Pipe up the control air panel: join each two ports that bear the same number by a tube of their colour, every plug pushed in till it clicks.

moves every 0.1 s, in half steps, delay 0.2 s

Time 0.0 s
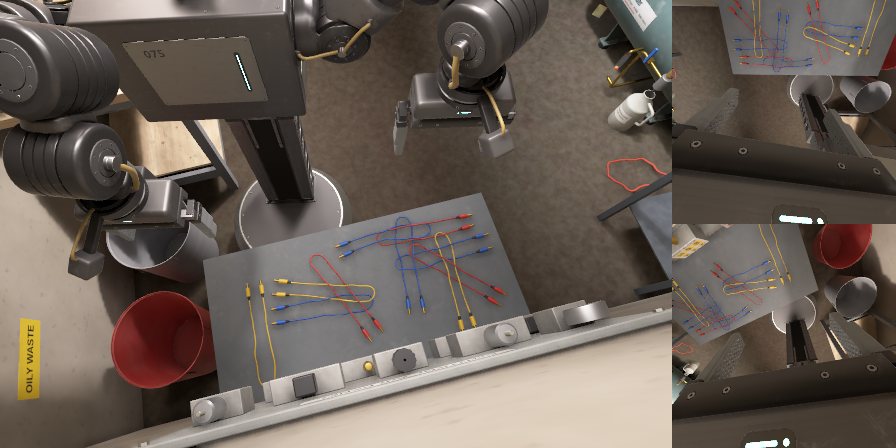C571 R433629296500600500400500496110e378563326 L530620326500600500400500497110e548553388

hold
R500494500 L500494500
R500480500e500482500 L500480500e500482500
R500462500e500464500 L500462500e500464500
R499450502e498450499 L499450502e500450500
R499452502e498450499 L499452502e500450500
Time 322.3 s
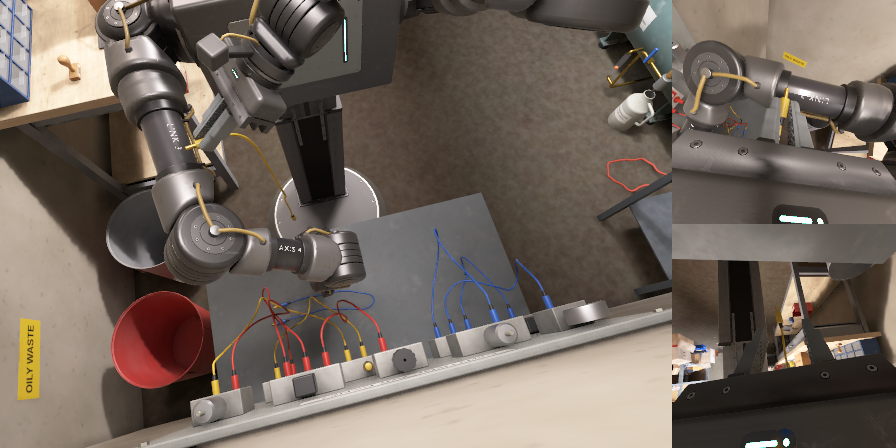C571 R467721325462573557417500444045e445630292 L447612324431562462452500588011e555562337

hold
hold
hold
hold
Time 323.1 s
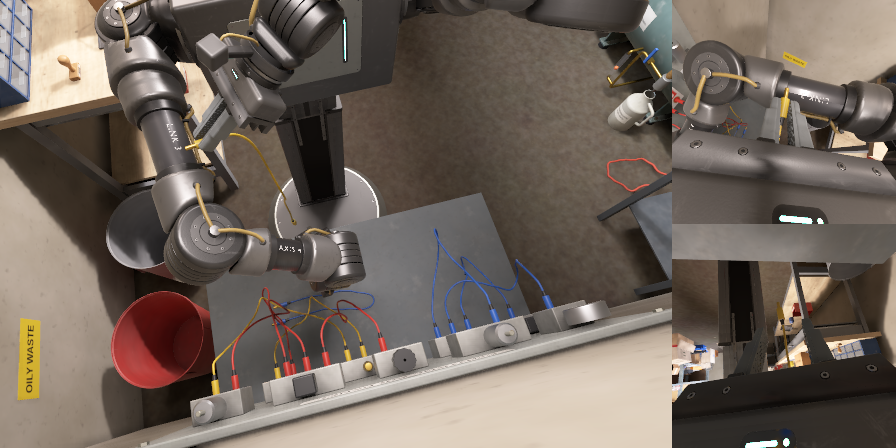C571 R467721325462573557417500444045e445630292 L447612324431562462452500588011e555562337

hold
hold
hold
hold
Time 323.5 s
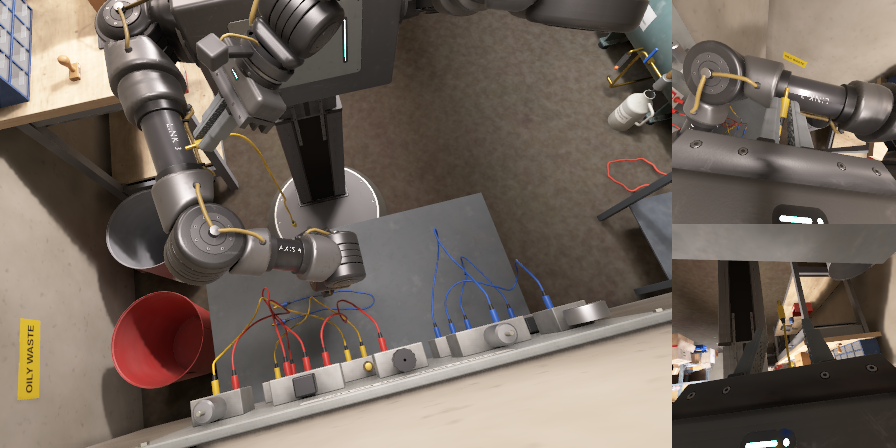C571 R467721325462573557417500444045e445630292 L447612324431562462452500588011e555562337

hold
hold
hold
hold
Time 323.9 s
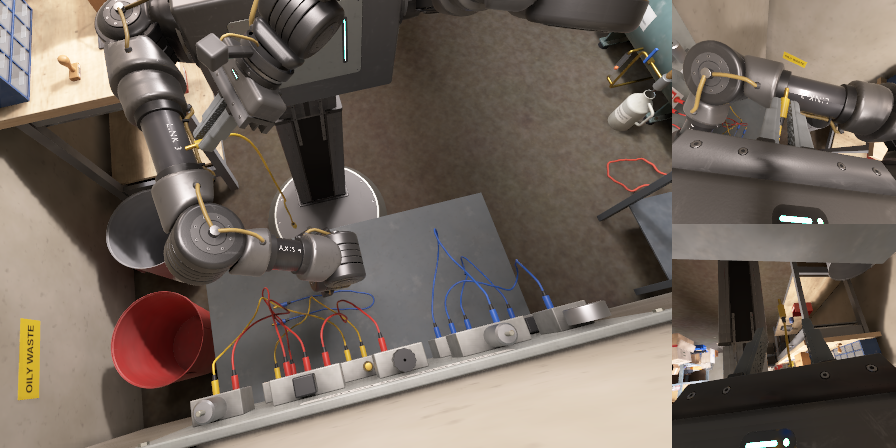C571 R467721325462573557417500444045e445630292 L447612324431562462452500588011e555562337

hold
hold
hold
hold
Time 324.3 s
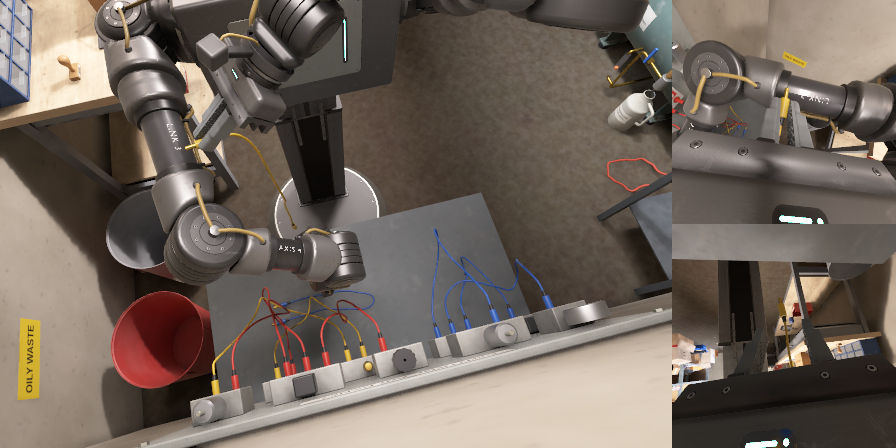C571 R467721325462573557417500444045e445630292 L447612324431562462452500588011e555562337

hold
hold
hold
hold
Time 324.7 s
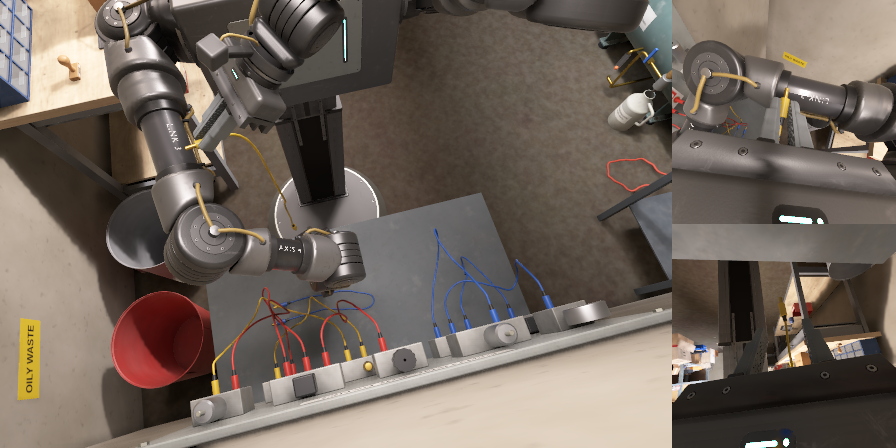C571 R467721325462573557417500444045e445630292 L447612324431562462452500588011e555562337

hold
hold
hold
hold
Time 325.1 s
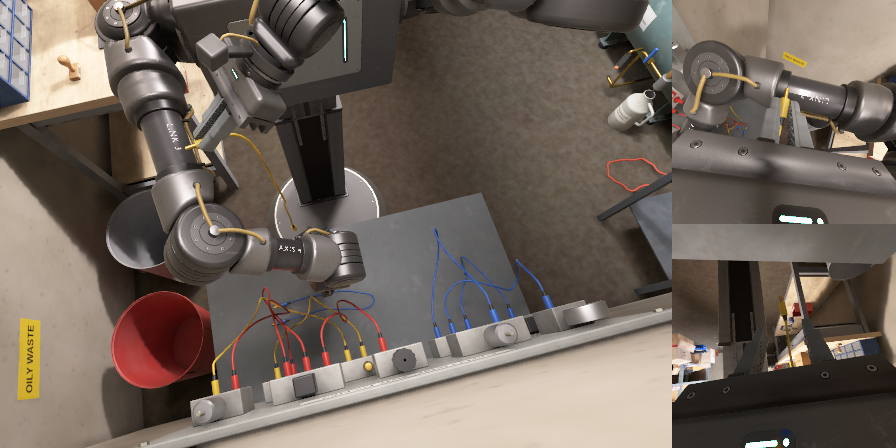C571 R467721325462573557417500444045e445630292 L447612324431562462452500588011e555562337

R491518511505512503500
R480538523510524507500
R474554536512528508500
R474554540511522505500
R479546539506512502500
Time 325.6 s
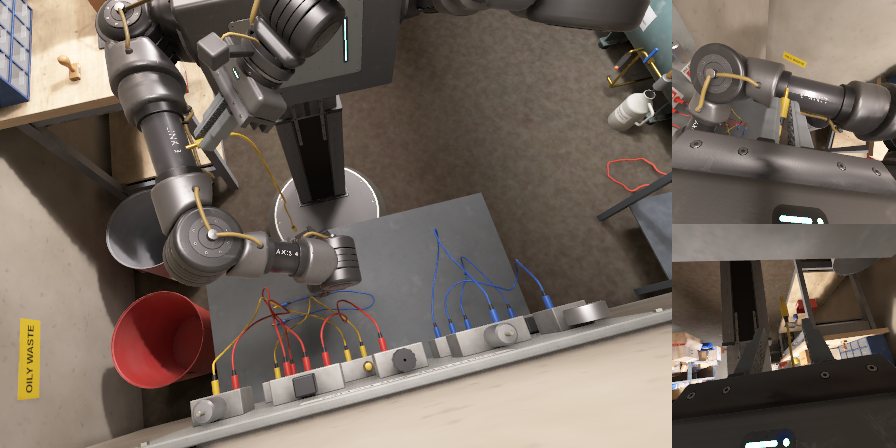C571 R465724327465571561413500450045e442634291 L447612324431561462452500588011e555562337

R484532532502506501500
R492518519
hold
hold
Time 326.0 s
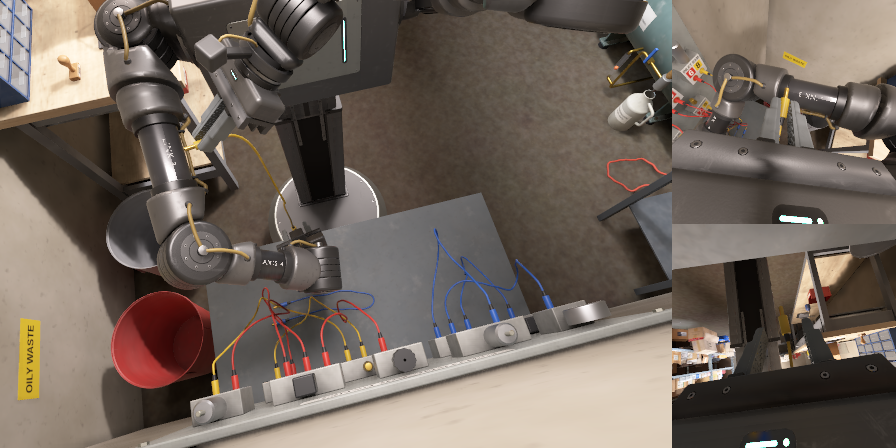C571 R461733333470567568409500459045e436645292 L446612323431562462452500588011e555562337

R500500500500500500460
R500500500500500500460
R500498500500500500460
R500498500500500500472
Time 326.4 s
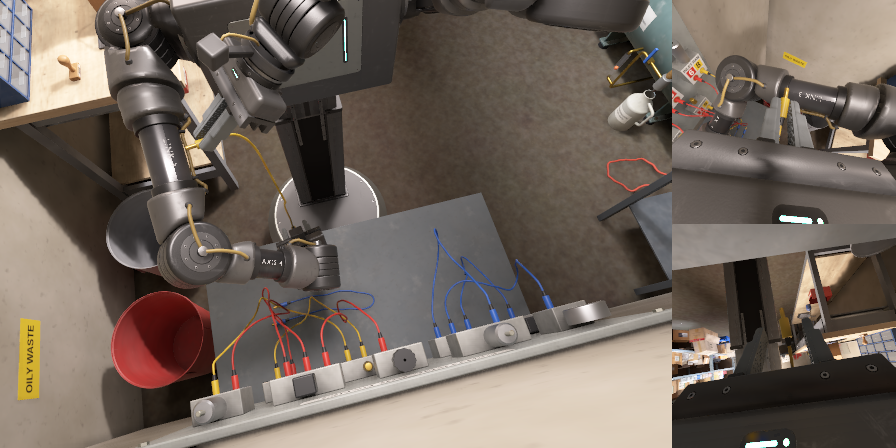C571 R461734335470567568408500460042e435646292 L447612324431562462452500588011e555562337

hold
hold
R500500500501500498500 L504500501
R504494493503502495500 L528500497501498498500
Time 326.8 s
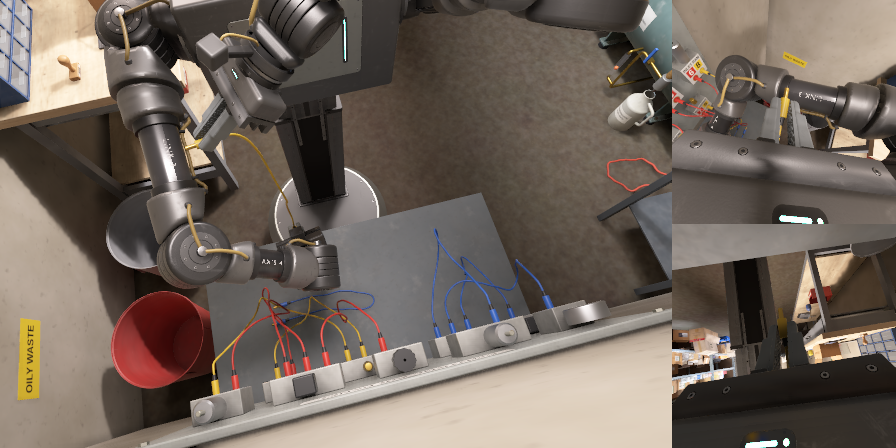C571 R461734335470567568408500460010e435646292 L447612324431562462452500588011e555562337

R509488487507502493500 L558500495504494498500
R516484479508504491500 L589502491507490497500e581504526
R521482475509506489500 L608504491509490497500e597510534
R523482472509506487500 L619506489509490497500e606518538
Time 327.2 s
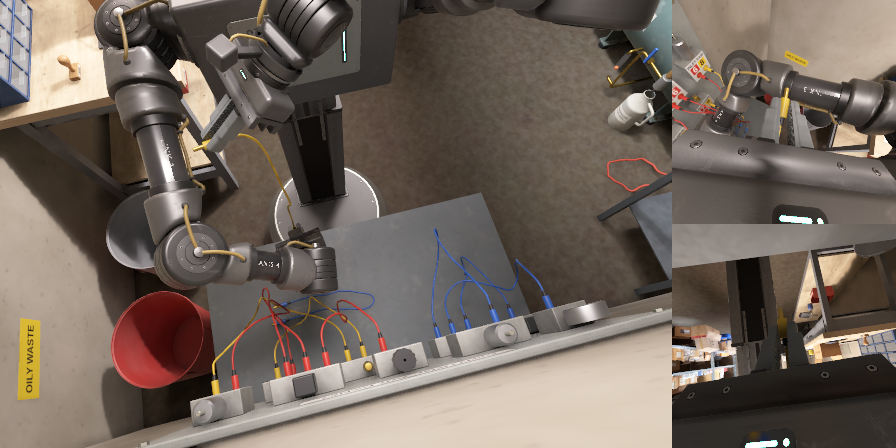C571 R461734334472567569408502461010e434645291 L449612323432562462451500587011e559563338

R523484472508506484500 L619510489509490497500e607528541
R525486473505504484500 L616512487508488495500
R525488473501506484500 L616516487507488497500
R529492474496504483500 L614516486508490498500
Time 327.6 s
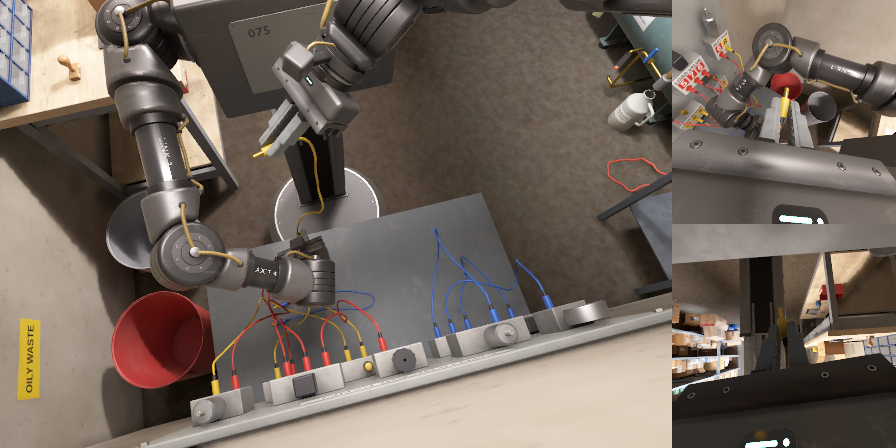C571 R465730328480564574408513464010e433643290 L473613321435566461445495583011e579566345

R534498474493504481500 L617520485507490500500
R539504473489504481500 L617524481506492502500
R542508475484506480500 L613530480503492502500
R544516476476506482500e484494495 L604536479502494501500e574562562
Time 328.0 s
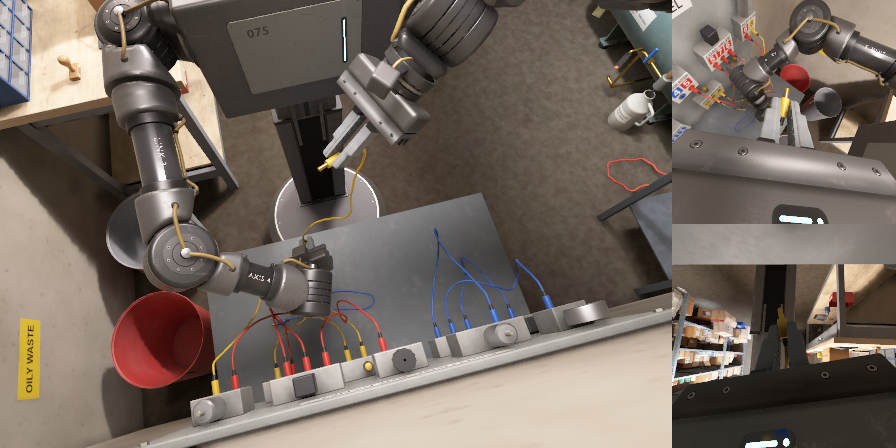C571 R471728323490567574409523467010e431641290 L495616318439568460439492579011e598575355

R545522479471504481500 L592540479502494501500e563558557
R545524479466506483500 L581542479501496503500e552556553
R546524477466508483500 L572544480501494503500
R545522474465510484500 L567546481501494503500
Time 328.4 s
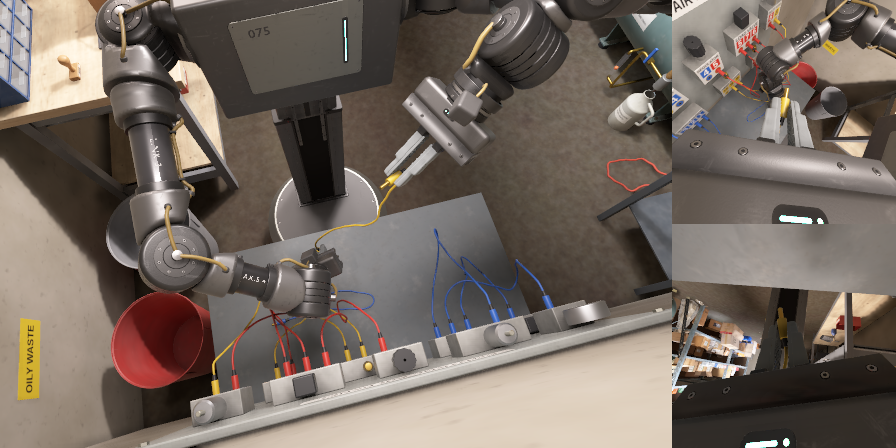C571 R478731319499575566410529466010e429640289 L513622314440568458436490576011e613587366

R542518472464510486500 L561550483501492503500
R541512470462512489500 L557552482502492501500
R539506466462514492500 L550554485503490499500
R537500462461514494500 L545556486506488499500
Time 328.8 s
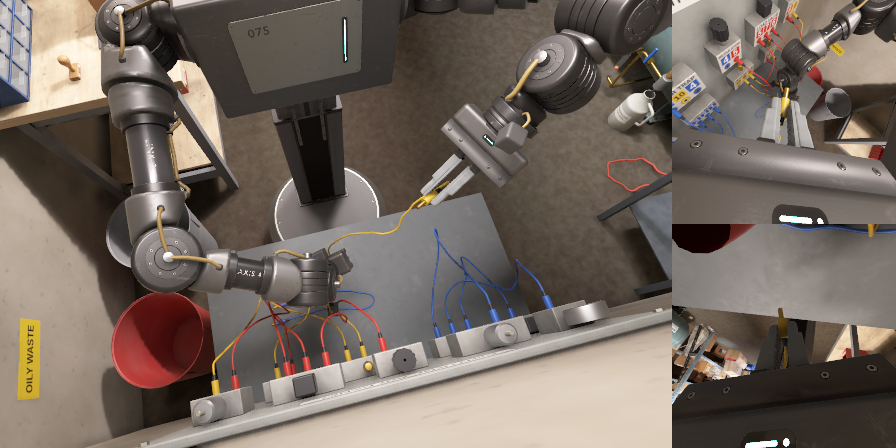C571 R488735313512589544412530464010e426641288 L528632310440567456433488573011e621598374

R534496458463516495500 L538560489507488500500
R533492457462516497500e517500504 L531560489507488500500
R529488455462518499500e523500505 L525562490507488500500
R528486454461518501500e529500507 L522562488507486497500
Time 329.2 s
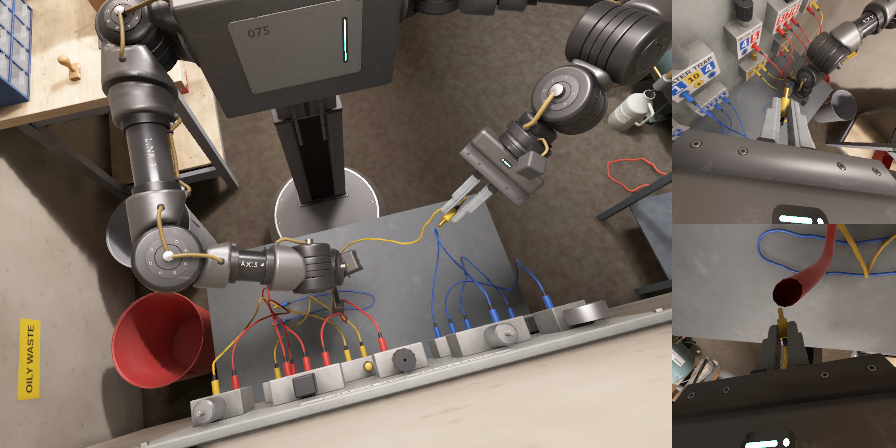C571 R495736306519596519409524465010e428640288 L537642307443568454428485568011e624605378

R529486452461516498500e524520511 L520564487507486497500
R531486453462514497500e516544515 L519566486507486497500
R526488453460514495500e507562519 L518568483505486496500
R524488451461512494500e511552519 L517570478503486495500
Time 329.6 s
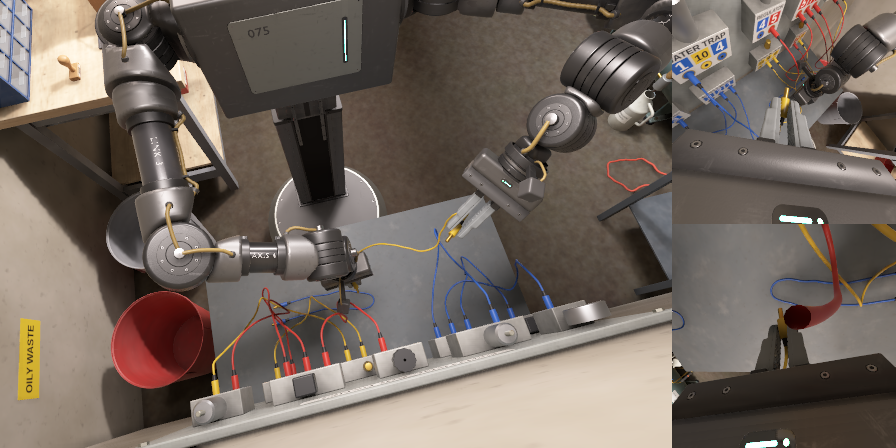C571 R501733297520598492406517471010e433641290 L542654305448571453423483561011e625610378

R524490451462510489500e506542516 L516568475502486494500
R526490453462508485500e497536512 L517570473500488493500
R525492454463508483500e488540511 L517570470498488492500
R524490451464506482500e481540511 L515570469499488490500
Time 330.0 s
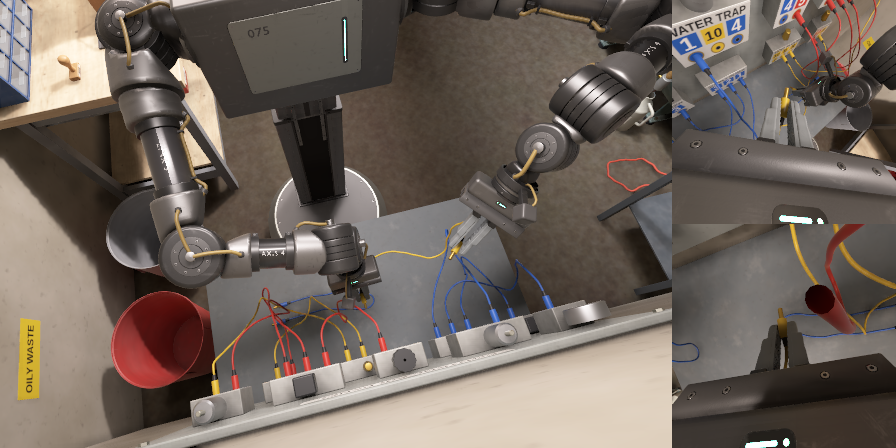C571 R506731288522592467404514475010e434650293 L545668300454573450417484553011e624616375

R523492450464506482500e476536508 L512566470499488490500
R520494447470506483500e477524506 L510556473500490493500
R518494450477506488500e483514504 L509544479499492494500
R511496464e490504501 L507524490
